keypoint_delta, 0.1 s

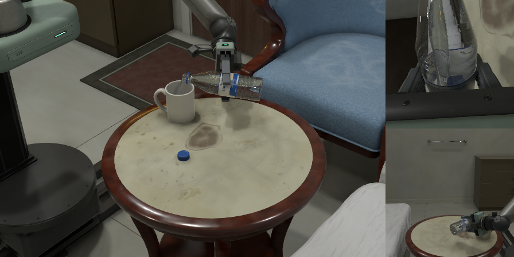R 51 884 1436, -1 33 -95, -3 95 33, 60. Camera 1545, -2 57 82, 100 4 0

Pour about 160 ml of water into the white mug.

R499498500501508504503490497
